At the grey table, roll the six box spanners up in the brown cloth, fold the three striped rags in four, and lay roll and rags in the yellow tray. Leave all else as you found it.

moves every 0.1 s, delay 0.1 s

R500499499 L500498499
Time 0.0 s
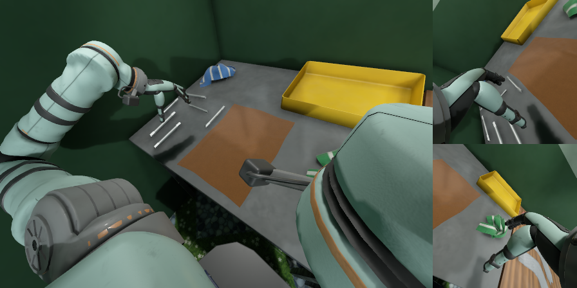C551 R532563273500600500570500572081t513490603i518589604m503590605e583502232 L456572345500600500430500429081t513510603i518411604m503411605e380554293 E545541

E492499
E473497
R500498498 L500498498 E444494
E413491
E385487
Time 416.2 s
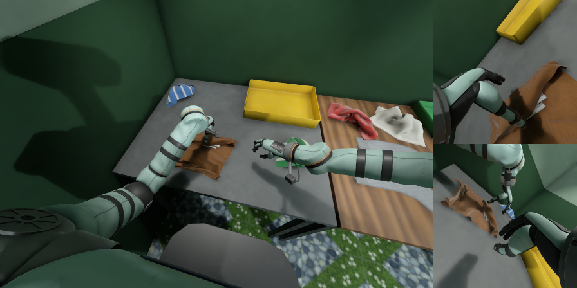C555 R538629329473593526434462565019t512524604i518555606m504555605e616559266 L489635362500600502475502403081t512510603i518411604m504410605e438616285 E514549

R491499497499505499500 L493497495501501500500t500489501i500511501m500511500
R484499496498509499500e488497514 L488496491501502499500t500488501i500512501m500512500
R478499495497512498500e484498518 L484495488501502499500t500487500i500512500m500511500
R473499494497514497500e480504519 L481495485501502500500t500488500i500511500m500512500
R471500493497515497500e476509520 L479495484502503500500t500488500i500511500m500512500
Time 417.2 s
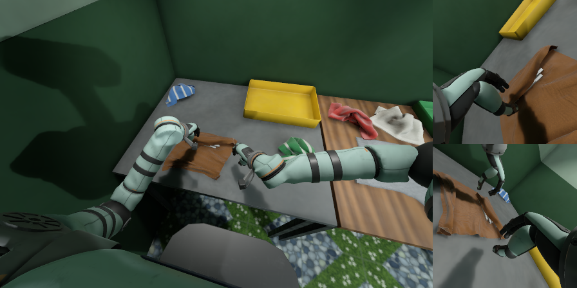C555 R516630325490597524467474591026t512520604i518559606m504559605e596566281 L473632349502600507468508406038t513486605i518436605m504435605e422620271 E514549

R474508494497516499500e462526508 L474506478502502499500t500497500i500504500m500505500
R474509494497517499500e461526505 L474508478502502499500t500494499i500503499m500501499
R474508494496516499500 L475508479502502499500t501486497i500509498m500504499
R476508495496515499500 L477507480502502500500t499500500i500501500m499500500
R480507495497513499500 L480506482501502500500t500495499i500504500m500503500
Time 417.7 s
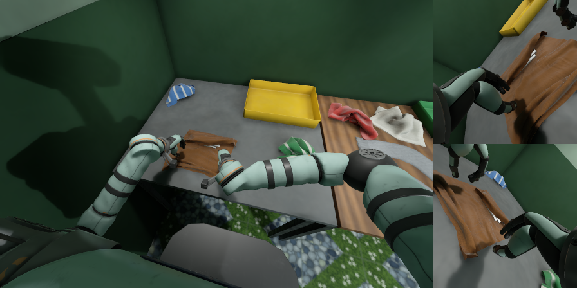C555 R501635322498598518496482598026t512520604i518559606m504559605e576580285 L458636338505599511464512408024t513478604i518443604m504440605e407618255 E514549

R486504496499509499500 L485504487501501500500t499506502i500496501m500500501
R491502497499506500500 L491502492501501500500
L497500496t500504501
L500499498
hold
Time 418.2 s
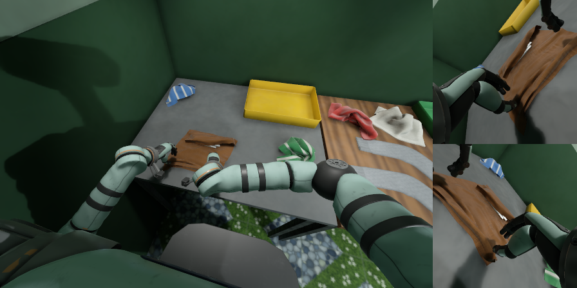C555 R494638321502599513512486598026t512520604i518559606m504559605e564587284 L451639333505599513461514409025t512480605i518442605m504441605e401615246 E514549

hold
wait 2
L501498499
R502499499 L502498499
hold
hold
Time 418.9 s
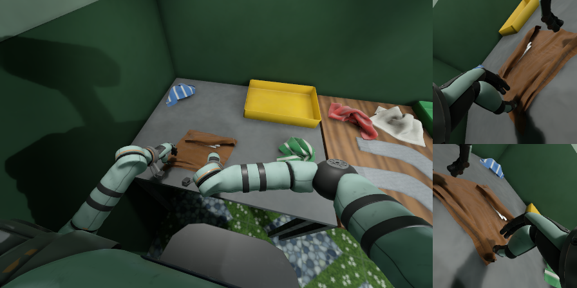C555 R494638321502599514512486598026t512520604i518559606m504559605e565587284 L452639332505599513461514409026t513480605i518442605m504441605e401615246 E514549

hold
R500505500502500500500 L494506497501500499500
R499512500503500500500 L488514496502500499500
R499513500503500500500 L489515496503500499500
R500511500e496501499 L493512497
R501509500 L497509498
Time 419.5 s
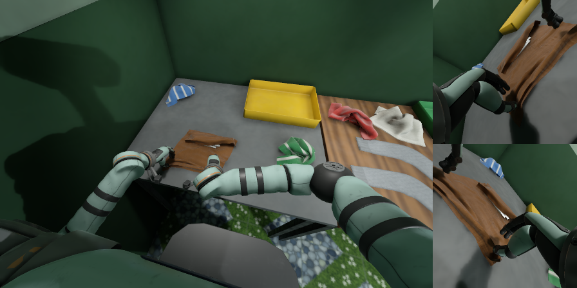C555 R494643321502599517512483598026t512520604i518559606m504559605e563589283 L448644332507599515461517409026t513480605i518442605m504441605e399614241 E514549

R501507499 L500506499
R501504499 L501504499
R500502498 L500502499
R499501496 L500501498
R499500495 L500501497
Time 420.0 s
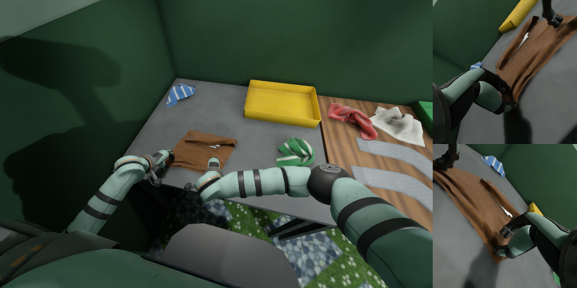C554 R494647321502598517512483598026t512520604i518559606m504559605e562589283 L447648332507598516462517409026t513480604i518442605m504441605e399614240 E514549

R499500494 L499500496
R498500492 L499500495t500503501
R498499491t500497501 L499500494t500504501
R498499490 L499500493t500505501
R498500490t501496501 L498500493t500506501
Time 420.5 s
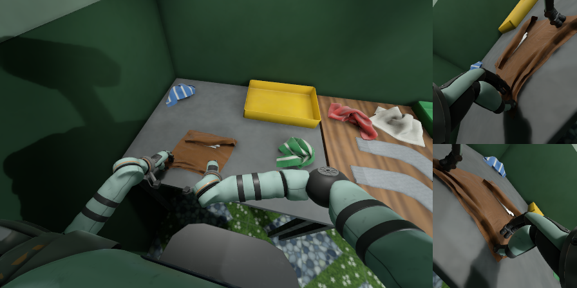C554 R493648318502599517512483598024t512522604i518559606m504559605e562591281 L446648330507599516462517409022t513477604i518442605m504441605e399613238 E514549

R497500491e497502499 L498500494t500507501
R498500491t501494501e497502499 L499500494
R498500491t500494501e497503498 L499500494t500508501
R498500491 L498500494t500508501
R498500491t500494501 L498500494t500508501
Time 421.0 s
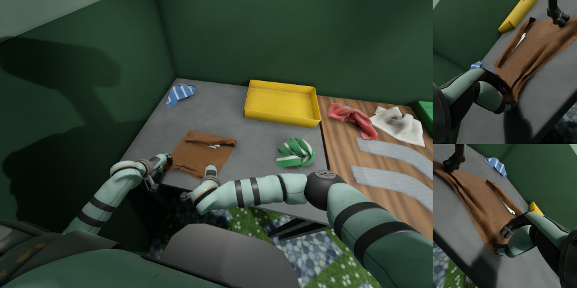C554 R491648314502599517512483598025t513522604i518559606m504559605e561593280 L445648327507598516462517409024t513478604i518441605m504441606e398612235 E514549

R498500492 L499500495
R499500494t500494501 L499501496t500507501
R500500496 L499501497
hold
Lt500507501
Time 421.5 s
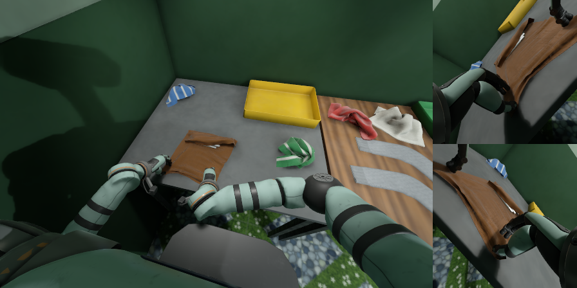C554 R490648311502599517512483598026t513520605i518559606m504559605e560595279 L444648325507599516461517409026t513480604i518441605m504441605e397612233 E514549

hold
Rt499495500
R500501499499500500500 L501501499499500501500
R500501500495500500500 L501501500495500502500
R501502500491500501500 L501502501491500504500t500508501
R502502501489500501500 L502502501490500504500t500507501
R502501501490500501500 L502502501491500504500
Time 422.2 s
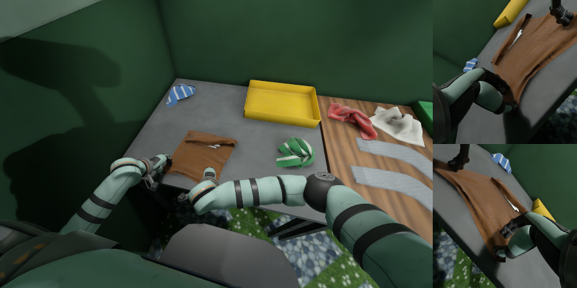C554 R490648311501600505512495599028t513519604i518559606m504559605e561594280 L445648326502600505461505408027t512481605i518441605m504441605e397612240 E514549

hold
hold
R500500498500500500500t500499501 Lt501504500m500499500
hold
Rt501503500i500495500m500496500 Lt500496500i500503500m500504500
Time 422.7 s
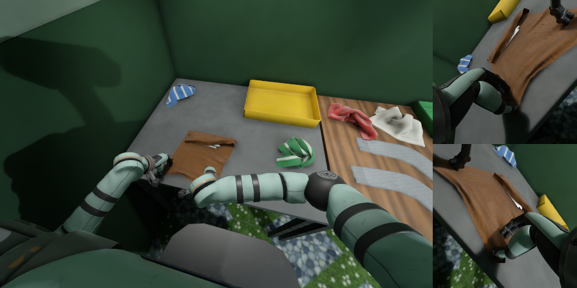C554 R490648310500600500512500599029t512517605i518559606m504559605e561593280 L445648326500600500461500408029t512483605i518441605m504442605e397612242 E514549

R501500501t501507500i500494500m500495500 L501500500t500495500i500504500m500505500
R501500502i500494500m500495500 L502500501t500494500i500505500
R501500502t501507500i500494500m500495500 L502501502t501493500i500505500m500505500
R501500502t500506500i500494500m500495500e499497503 L501501503t501494500i500505500m500505500
R502500503t500507500i500493500m500495500 L501501503t501493500i500505500m500505500
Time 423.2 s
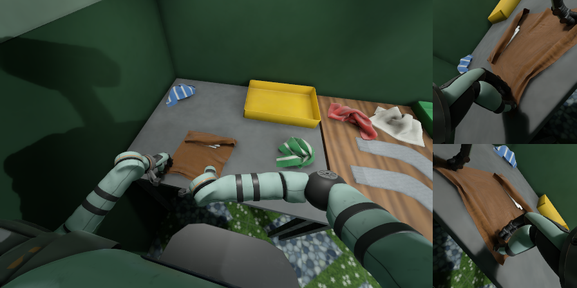C554 R490648311500600500512500599016t513523605i518552606m504553605e561593281 L445648327500600500461500408019t512479605i518447605m504447605e397613244 E514549

R502500503t500507499i500493499m500495500 L502501503t500492499i500505500m500505500
R501500503t500507499i500493499m500495500 L502501503500500500500t500491499i500505500m500505500
Rt500507499i500493499m500495500 L502501502t500492499i500505500m500505500
R501500502t500505500m500495500 L502501502t501493500i500505500m500505500
R501500502t500505500i500495499m500495500 Lt501494500i500505500m500505500
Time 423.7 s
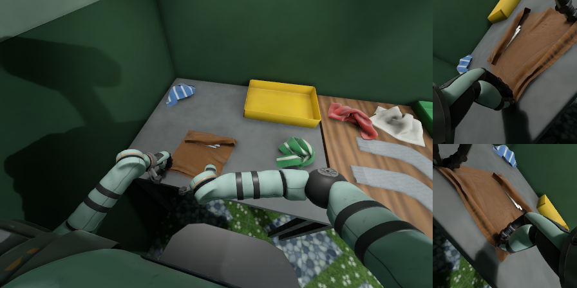C554 R490648313500600500512500599000t512531605i518543606m504545605e561592281 L446648328500600500461500408004t512471605i518455605m504455605e397613245 E514549

Rt500501500m500495500 L501501500t501494500i500505499m500505500
Rt500504499 Lt501492499i500505498m500505499
Rt502518493i498488495m500495497 L501501500t500491499
Rt504531485i497481490m501491494 Lt500491499m500503500
Rt505537479i497476486m501489492 Lt501492498i499499500m500501499
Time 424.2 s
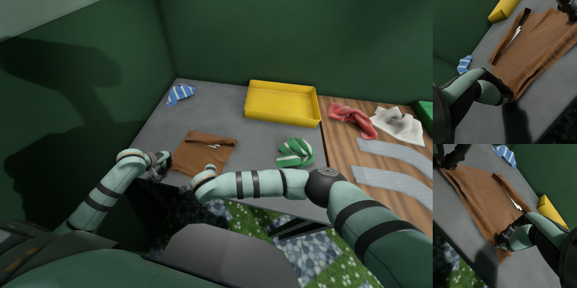C554 R490648313500600500512500599000t512532605i516542605m503541605e561592282 L446648329500600500461500408000t512466606i518460604m503461606e398613246 E514549

Lt502481492i498508497m501506497
Lt504468484i497518491m501511494
Lt506463479i497523487m501513492
hold
R501499500 L500499499t506468481i497520488
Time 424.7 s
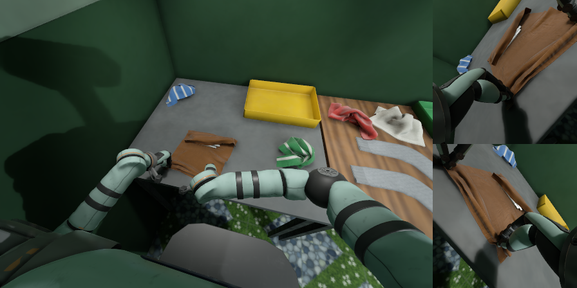C554 R491648313500600500512500599000t511533605i518540605m503542605e561592281 L446648329500600500461500408000t511459604i518462604m504462605e398613246 E514549

R501497500 L500498499
R502495501 L501495500
R502492501 L502492500
R502489501 L503489501
R503487502501500500500 L503486502501500500500t506469481
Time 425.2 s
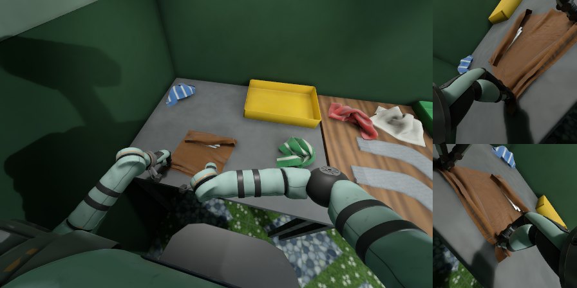C555 R491646313500600500512500599000t511533605i518540605m503542605e562591281 L447646328500600500461500408000t511459604i518462604m504462605e398613246 E514549

R504484504502500500500 L503484504502500499500
R504482506503500500500 L503482505502500499500
R504482506503500499500 L504481505503500499500t501504501i500496501m500497500
R504481506503500499500e502490505 L505481505503500499500
R504482506503500500500e503490505 L505482504503500499500
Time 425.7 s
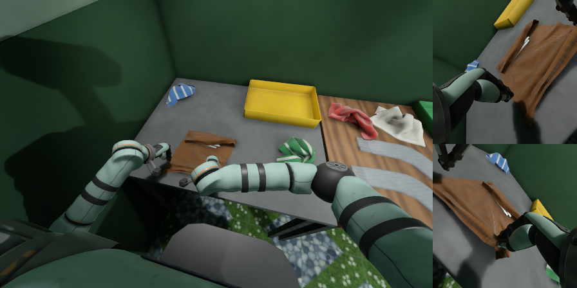C555 R493636317501600505512495599000t511533605i518540605m503542605e564587284 L449636332502600505461505408000t511460604i518458605m503460605e397612251 E514549

R503484505503500500500e502493504 L504483504503500499500t502491495i499508497m500502498
R503487503e501495503 L503487503502500499500i499508497
R502491502502501500500 L502491502t501496497i500505498m499501499
R501495500 L501495500501500500500t500501499i500501500m499500500
Lt500501500i500499501m500500501
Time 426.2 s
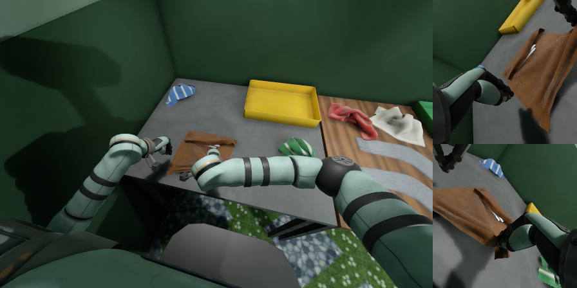C555 R494631320501600509513491599000t511533605i518540605m503542605e565585285 L450631334503600508461508408000t511459602i519460605m502459604e397612254 E514549

L501498499
Lt500501500m500499501
Lt500501500i500499500
Lt500501500
Li501499500
hold
Li501498501
Lt500500499
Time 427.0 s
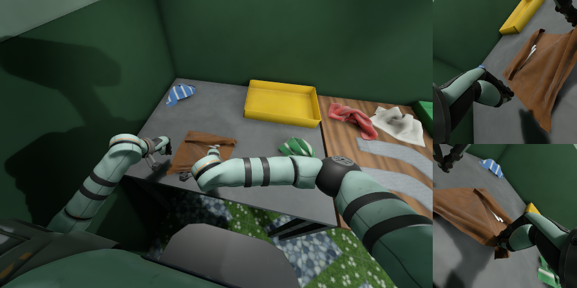C555 R494631320501600509513491599000t511533605i518540605m503542605e565585285 L450631334503600508461509408000t511462603i519461605m502459605e397612254 E514549

hold
hold
L501501497i501500500m499499500
L501503495499500500500t499504501i501497501m499496501
R501498499 L501505492498501501500t499515502i501487503m498487502
